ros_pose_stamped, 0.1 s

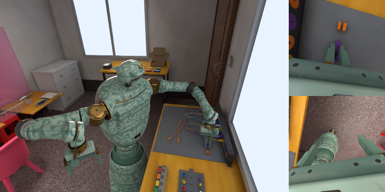R 297 -427 259, 0 1 -100, -36 -93 -1, 110. L 556 282 20, 18 -32 -93, -86 -51 0, 12. Base. Camera 825 -556 860, -63 61 -48, 71 70 -5
right_pose: {position: {x: 0.2975, y: -0.4270, z: 0.2589}, orientation: {x: -0.983, y: 0.182, z: 0.003, w: 0.003}}
right_gripper: {position: 0.1100}
left_pose: {position: {x: 0.5559, y: 0.2821, z: 0.0201}, orientation: {x: 0.853, y: -0.488, z: 0.160, w: 0.094}}
left_gripper: {position: 0.0115}
base: {forward: 0.0000, left: 0.0000, turn_left: 0.000}

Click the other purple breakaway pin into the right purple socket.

right_pose: {position: {x: 0.2977, y: -0.4270, z: 0.2588}, orientation: {x: -0.983, y: 0.182, z: 0.003, w: 0.003}}
left_pose: {position: {x: 0.5712, y: 0.2783, z: 0.0207}, orientation: {x: 0.891, y: -0.421, z: 0.154, w: 0.075}}
left_gripper: {position: 0.0000}
